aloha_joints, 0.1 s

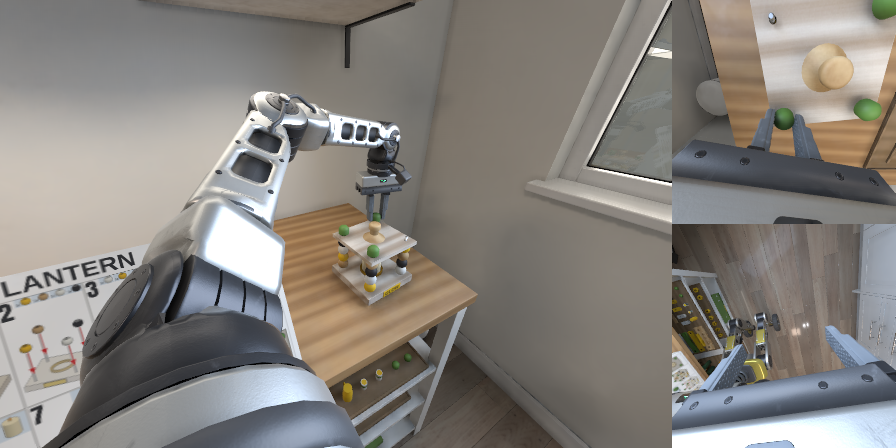R joints 6 138 21 91 -38 109 -163, 305 -352 446, 0 0 -100, 0 -100 0, 110. L joints -51 121 30 59 -61 79 -115, 460 552 156, 0 0 -100, -98 22 0, 26. Torso joints 367. Base. Head 62 30. Camera 83 80 466, 41 77 -50, 88 -47 0
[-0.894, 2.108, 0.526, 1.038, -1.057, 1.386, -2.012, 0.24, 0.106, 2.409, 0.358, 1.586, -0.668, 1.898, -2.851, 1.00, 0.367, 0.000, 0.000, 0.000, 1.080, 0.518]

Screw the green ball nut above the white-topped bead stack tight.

[-0.918, 2.091, 0.580, 1.038, -1.094, 1.402, -2.194, 0.11, 0.106, 2.409, 0.359, 1.587, -0.668, 1.898, -2.851, 1.00, 0.367, 0.000, 0.000, 0.000, 1.078, 0.519]
